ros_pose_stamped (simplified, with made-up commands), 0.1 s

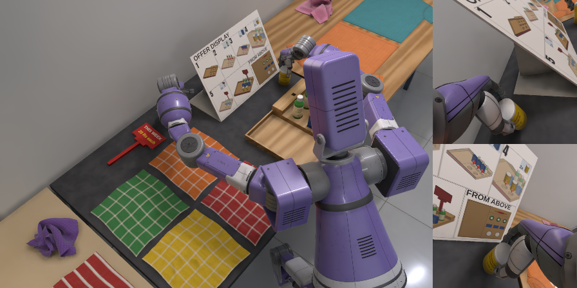R 750 -134 75, 0 0 -100, 100 -2 0, 43, tips 16 15 125, 24 73 126, 7 73 125, -10 42 57. L 712 352 69, 0 0 -100, -94 33 0, 43, tips 15 -15 125, 24 -74 126, 7 -74 125, -10 -42 56. Base. Camera -501 544 1256, 62 -17 -77, -31 -95 -3
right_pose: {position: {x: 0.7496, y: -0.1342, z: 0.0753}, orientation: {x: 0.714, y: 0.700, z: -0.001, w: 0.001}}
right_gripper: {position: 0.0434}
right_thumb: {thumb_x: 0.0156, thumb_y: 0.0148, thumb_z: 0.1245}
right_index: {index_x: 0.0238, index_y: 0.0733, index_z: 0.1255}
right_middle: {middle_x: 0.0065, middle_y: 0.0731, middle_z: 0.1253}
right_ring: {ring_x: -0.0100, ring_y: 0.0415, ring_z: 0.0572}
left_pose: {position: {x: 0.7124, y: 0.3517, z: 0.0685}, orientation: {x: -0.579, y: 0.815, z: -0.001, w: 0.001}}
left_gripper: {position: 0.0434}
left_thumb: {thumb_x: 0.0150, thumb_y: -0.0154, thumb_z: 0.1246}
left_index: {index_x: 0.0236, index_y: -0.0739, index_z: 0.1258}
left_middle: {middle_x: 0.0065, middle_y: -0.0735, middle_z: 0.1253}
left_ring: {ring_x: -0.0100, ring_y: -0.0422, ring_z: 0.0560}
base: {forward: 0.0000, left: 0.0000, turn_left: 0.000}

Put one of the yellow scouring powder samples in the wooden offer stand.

right_pose: {position: {x: 0.7486, y: -0.1341, z: 0.0883}, orientation: {x: 0.714, y: 0.700, z: -0.001, w: 0.001}}
right_gripper: {position: 0.0284}
right_thumb: {thumb_x: 0.0163, thumb_y: 0.0294, thumb_z: 0.1226}
right_index: {index_x: 0.0230, index_y: 0.0667, index_z: 0.1245}
right_middle: {middle_x: 0.0064, middle_y: 0.0654, middle_z: 0.1233}
right_ring: {ring_x: -0.0100, ring_y: 0.0421, ring_z: 0.0559}
left_pose: {position: {x: 0.7124, y: 0.3516, z: 0.0685}, orientation: {x: -0.579, y: 0.815, z: -0.001, w: 0.001}}
left_gripper: {position: 0.0284}
left_thumb: {thumb_x: 0.0159, thumb_y: -0.0303, thumb_z: 0.1226}
left_index: {index_x: 0.0227, index_y: -0.0666, index_z: 0.1247}
left_middle: {middle_x: 0.0065, middle_y: -0.0660, middle_z: 0.1234}
left_ring: {ring_x: -0.0100, ring_y: -0.0423, ring_z: 0.0558}
